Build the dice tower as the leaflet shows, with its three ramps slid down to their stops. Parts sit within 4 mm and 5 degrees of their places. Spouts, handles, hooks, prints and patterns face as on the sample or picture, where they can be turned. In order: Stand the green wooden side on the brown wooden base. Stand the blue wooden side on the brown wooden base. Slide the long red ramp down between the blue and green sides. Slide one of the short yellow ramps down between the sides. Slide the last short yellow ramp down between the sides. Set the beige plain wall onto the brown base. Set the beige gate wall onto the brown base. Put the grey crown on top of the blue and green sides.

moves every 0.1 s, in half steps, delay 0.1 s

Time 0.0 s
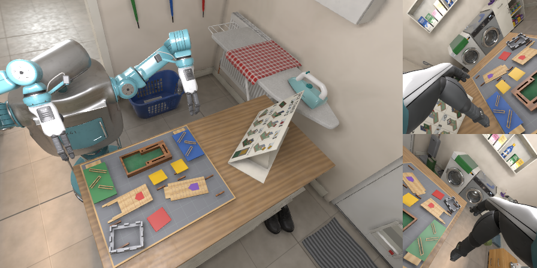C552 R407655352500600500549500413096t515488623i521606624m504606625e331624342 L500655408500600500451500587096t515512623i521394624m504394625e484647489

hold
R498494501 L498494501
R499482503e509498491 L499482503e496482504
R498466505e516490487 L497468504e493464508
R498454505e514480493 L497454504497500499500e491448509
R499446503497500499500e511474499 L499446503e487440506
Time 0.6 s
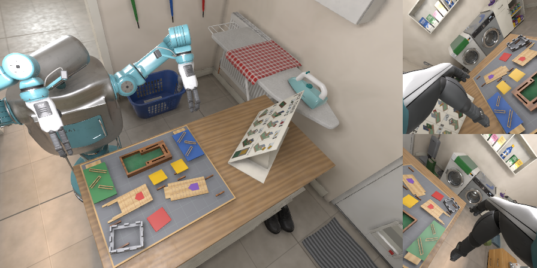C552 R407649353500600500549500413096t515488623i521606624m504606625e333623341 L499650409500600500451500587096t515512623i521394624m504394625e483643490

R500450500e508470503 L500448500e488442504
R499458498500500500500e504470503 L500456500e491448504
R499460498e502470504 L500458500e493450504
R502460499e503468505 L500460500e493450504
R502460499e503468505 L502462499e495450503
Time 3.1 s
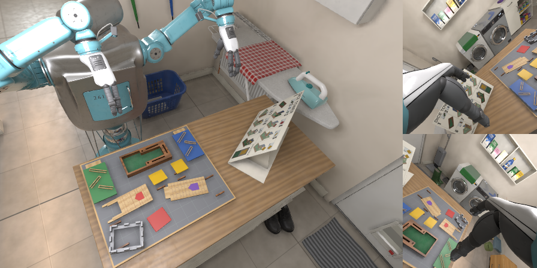C552 R443626377500600500551500414096t515488623i521606624m504606625e369606364 L534627436499600500449500586096t515512623i521394624m504394625e510613518

hold
hold
hold
hold
hold
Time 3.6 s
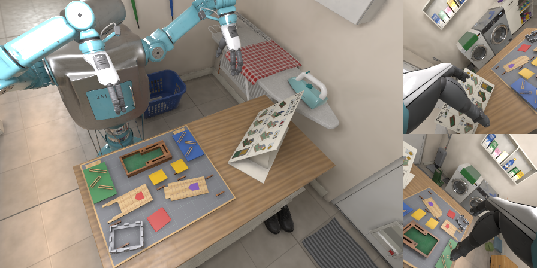C552 R444626378500600500551500414096t515488623i521606624m504606625e372606367 L535627436500600500449500586096t515512623i521394624m504394625e513613520

hold
hold
hold
L500500500
hold
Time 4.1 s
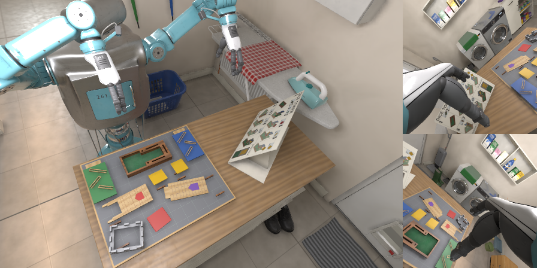C552 R444626378500600500551500414096t515488623i521606624m504606625e373606367 L535627437500600500449500586096t515512623i521394624m504394625e513613521

L500500500
R501502502502500499500
R506510504507502497500
R512520507513504494500e496504495
R518532514520506491500e489502496
R521540521529510486500e485506492
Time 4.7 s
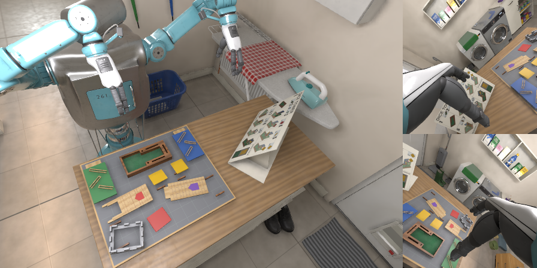C552 R446629380503600507550504413096t515488623i521606624m504606625e373607366 L535627437500600500449500586096t515512623i521394624m504394625e513613521

R523548527539514484500e483510488
R526554532550520483500e482512486
R526558536559526484500e482516484
R526558541568534484500e479518483
R525554544575544487500e474518483
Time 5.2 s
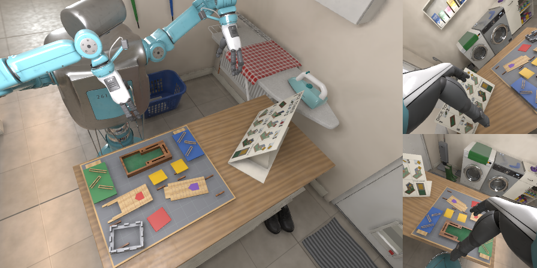C552 R454643390522586545536536414096t515488623i521606624m504606625e368610363 L535627437500600500449500586096t515512623i521394624m504394625e513613521

R522550543584552491500e474520483
R521544536592562494500e472522482
R522538523599570500500e467524482
R521532508606578505500e467526482
R519528489609584511500e466528483
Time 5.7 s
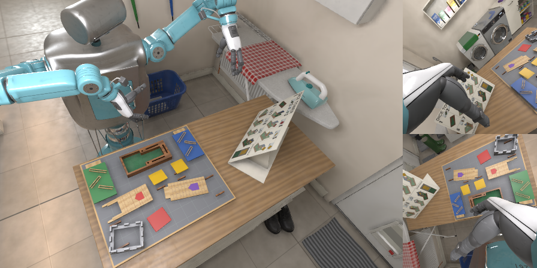C552 R461653400562530572501592460096t515488623i521606624m504606625e362615359 L535627437500600500449500586096t515512623i521394624m504394625e513613521

R519530469611590516500e464528484
R514536449610592519500e465526487
R505544431610594522500e464522490
R495556418608594522500
R483566411601592523500
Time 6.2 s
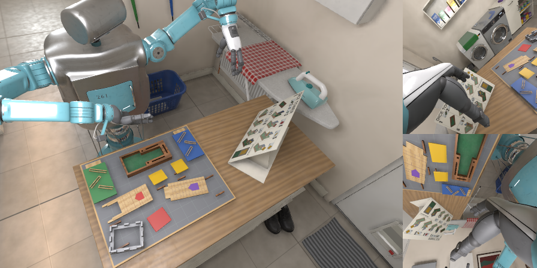C552 R466661385600498507497578563096t515488623i521606624m504606625e353622355 L535627437500600500449500586096t515512623i521394624m504394625e513613521

R469574411593590520500
R458580416585586517500
R448582423578582516500e472516498
R444578433569574514500e478512499
R444570447556566511500e482512500
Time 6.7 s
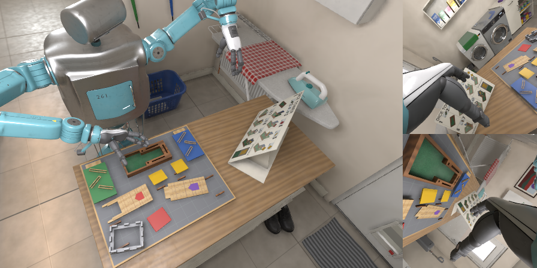C552 R455684361575536444554515583096t515488623i521606624m504606625e344629353 L535627437500600500449500586096t515512623i521394624m504394625e513613521

R446562459544556510500e482512500
R452552469535546508500e487508500
R463538478525534506500e494506501
R477524489515520504500e498502501
R489510496507510501500
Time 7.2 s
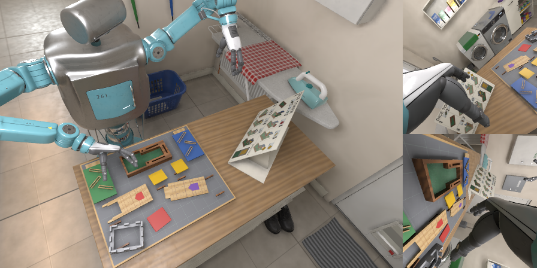C552 R441699351545561435584495554096t515488623i521606624m504606625e340632353 L535627437500600500449500586096t515512623i521394624m504394625e513613521

hold
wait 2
R500500500
L501500502
L504504505499498503500
L512512512496492506500
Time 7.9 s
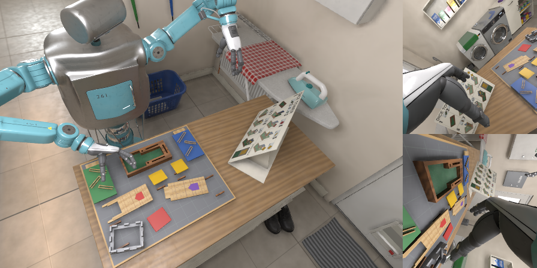C552 R440699351543563435586495552096t515488623i521606624m504606625e340632353 L535627437500600500449500586096t515512623i521394624m504394625e513613521

L521522521494488511500
L527534525494486516500e513544518
L529544524493484519500e516552519
L527556520491482524500e521566517
L524566513490482527500e527576510
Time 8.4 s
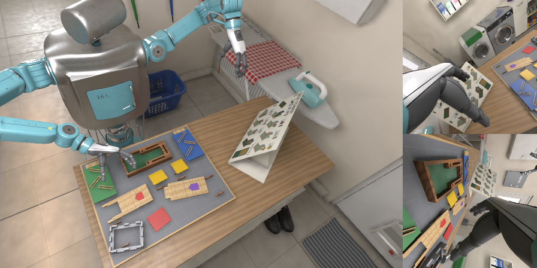C552 R440700351543563435585495552096t515488623i521606624m504606625e339632353 L540634442488599494440498580096t515512623i521394624m504394625e516622524

L517576499494486529500
L504580480495490531500
L490582460497494530500e538588464
L474576439499498527500e541586446
L457570423502504523500e538576425
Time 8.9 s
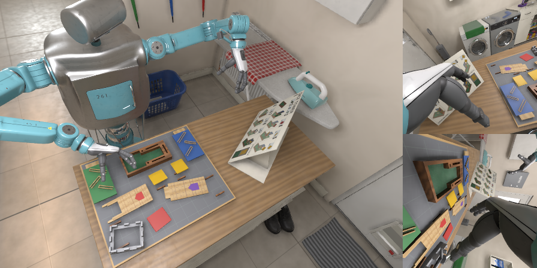C552 R440699351543563435585495552096t515488623i521606624m504606625e340632353 L542653438463592485433485573096t515512623i521394624m504394625e525645522

L441556408505508520500e534562411
L426540398506512513500e529544398
L414526397509514505500e523526390
L406514403510516498500e515508382
L403504411508518489500e507492388
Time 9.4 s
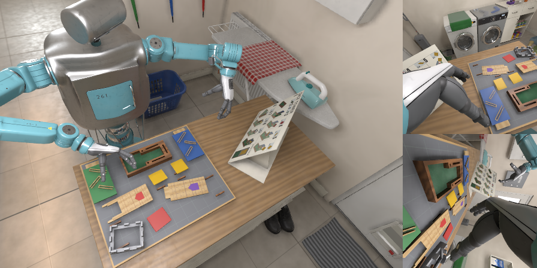C552 R441699351543563435586495552096t515488623i521606624m504606625e340632353 L525667415449586494443471577096t515512623i521394624m504394625e533659497

L404498422508516483500e499476394
L409494434507514481500e493466404
L417490446505510478500e487462411
L429490456504508476500e483456426
L440492466503508479500e481456440
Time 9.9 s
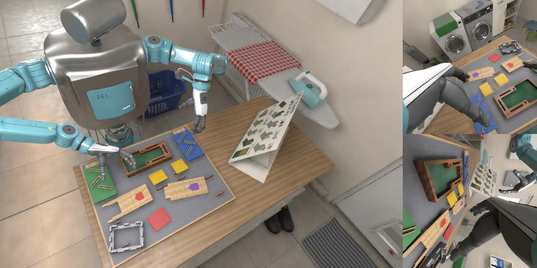C552 R440699351543563435586495552096t515488623i521606624m504606625e340632353 L501667395463592507449473582096t515512623i521394624m504394625e533653469

L451492476500506482500e483464455
L466496485499504485500e487476467
L480496490500502491500e490482478
L489496496500500496500
hold
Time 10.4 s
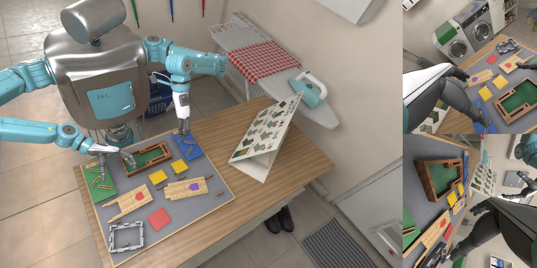C552 R440699351543563435585495552096t515488623i521606624m504606625e340632353 L490665389478597510449480584096t515512623i521394624m504394625e528644458

L500500500
hold
hold
R496500502501500506500 L492500502501502497500t500496501i500505501m500505500
R493500503502500510500 L485500505502502495500t500490501i500510501m500511500
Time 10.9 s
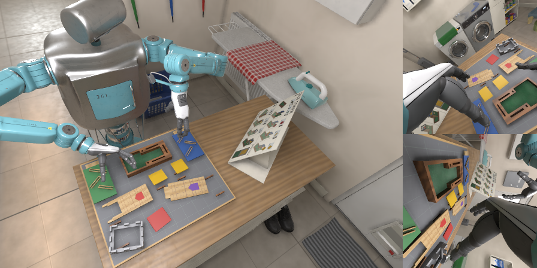C552 R440699351543563435585495552096t515488623i521606624m504606625e340632353 L489665389479597510449480584096t515512623i521394624m504394625e528644457

R489502505506500517500e513464509 L478498504506502493500t500489501i500512501m500512500
R483506506507500525500e520450515 L475494503507502490500t500488500i500512500m500512500e486474480
R478506506508500532500e535430523 L476492500505502491500t500488500i500511500m500512500e490468483
R476506509510500535500e547418533 L484494499504502494500t500488500i500511500m500512500e490474489
R476506509510500535500e551422538 L491496500t500487500i500511500m500512500
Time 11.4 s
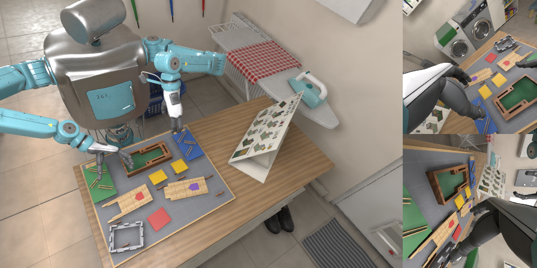C552 R436701352531573439585508552096t515488623i521606624m504606625e345620356 L484664390486598514449481584071t515497624i521411626m504410625e526639453

R477506507510502535500e544444532 Lt500488500i500512500m500512500
R476508505513502532500e527468520 Lt500489500i500512500m500512500
R474514506517502527500e514488507 Lt500491500i500512500m500512500
R471520505524504518500e489514490 Lt500491500i500506500m500505500
R470526503529506511500e462548471 Lt500497500i500505500m500505500
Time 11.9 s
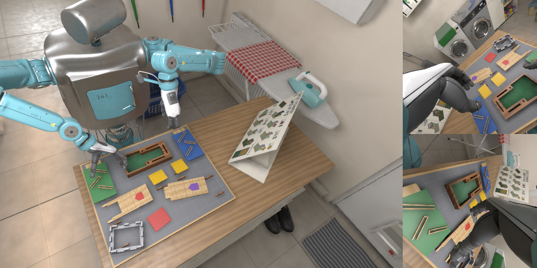C552 R429703354507584447580527553096t515488623i521606624m504606625e353608363 L483663390487598515449480584036t515480624i521429626m504428625e525637452

R469532499533506504500e440576462 Lt500497500
R469532499536506501500e432592463 Lm500501500
R467534500538508500500e434598471 Lt500493499i500505499m500502499
R466534498538508500500e441594481 L500500500t500499500i500501500m500501500
R470532497535508499500e453582489 Lt500499500i500499500
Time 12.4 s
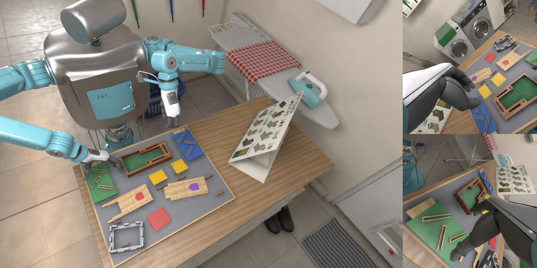C552 R420712355501597475583514555096t515488623i521606624m504606625e339627355 L483663390487598515449480584026t515474624i521434625m504433625e525638452

R472528498530506499500
R479522499522504501500
R487516500515504499500
R495508498
hold
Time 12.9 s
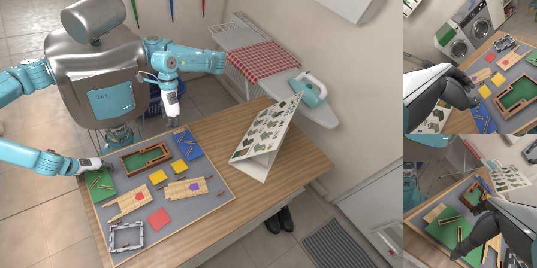C552 R414719356501600499585500552096t515488623i521606624m504606625e331642353 L483663390487598515449480584024t515473624i521434626m504434625e525638452

hold
hold
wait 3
R500504500
R503510501501500502500
R504520500
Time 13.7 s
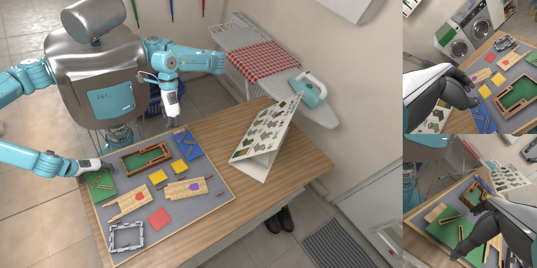C552 R414719356501600500586499552096t515488623i521606624m504606625e330643353 L483663390487598515449480584024t515473624i521433626m504434625e525638452

R504526500
R504530500
R504528498502500499500
R502524499
R500520500
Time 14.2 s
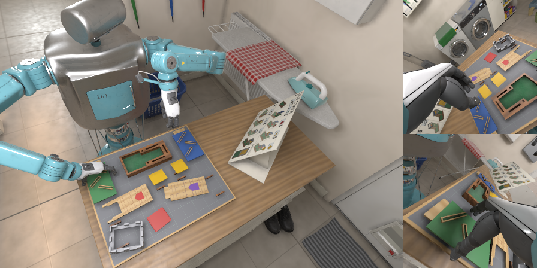C552 R415726356500600501586499552096t515488623i521606624m504606625e333646352 L483663390487598515449480584024t515473624i521433626m504434625e525638452

R500512500
R500506500
R500502500
hold
hold
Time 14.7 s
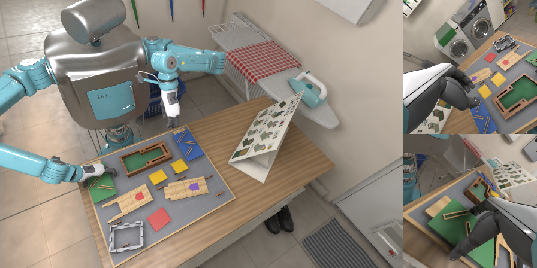C552 R415729356500600501586499552096t515488623i521606624m504606625e334648352 L483663390487598515449480584024t515473624i521433626m504434625e525638452

Rt500505501i500495501m500495500
hold
Ri500495501m500495500
Rt500507500i500494500m500495500
Rm500495500
Rt500501500i500501500m500495500
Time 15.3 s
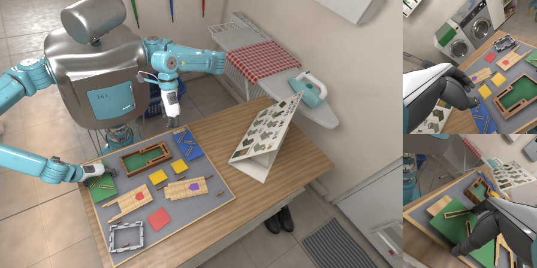C552 R415729356500600501586499552090t515494624i521599625m504600625e334648352 L483663390487598515449480584024t515473624i521433626m504434625e525638452

Rt500504501i500498501m500499500
Rt500507501i500494501m500499500
Rt500513502i500492501m500498500
Rt500513502m500497500
Ri500493501m500496500
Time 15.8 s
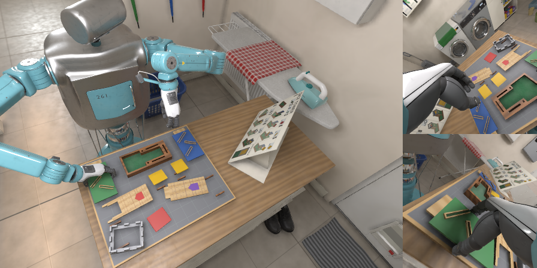C552 R415729356500600501586499552088t515496624i521598625m504599625e334648352 L483663390487598515449480584024t515473624i521433626m504434625e525638452

hold
hold
hold
R500496500
R500492500
R503480501
